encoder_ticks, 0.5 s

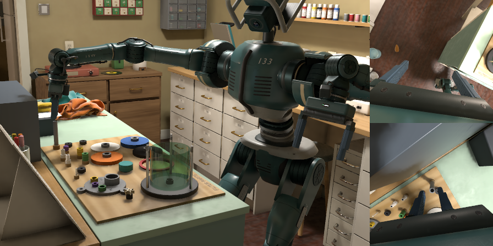R joints 103 57 -110 51 -83 81 -153, 549 -552 146, 10 -9 -99, -56 -83 2, 32. L joints 126 97 -105 127 -91 92 -150, 359 407 220, 34 0 -94, -1 -100 0, 110. Torso joints 354. Base. Camera 1332 928 575, -67 -69 -27, -72 70 2
3219,2694,793,2632,1104,2967,312,32,3479,3153,858,3490,1014,3093,337,110,354,0,0,2048

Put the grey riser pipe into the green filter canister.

3177,2690,756,2632,1134,2898,315,32,3479,3153,858,3490,1014,3092,337,110,354,0,0,2048
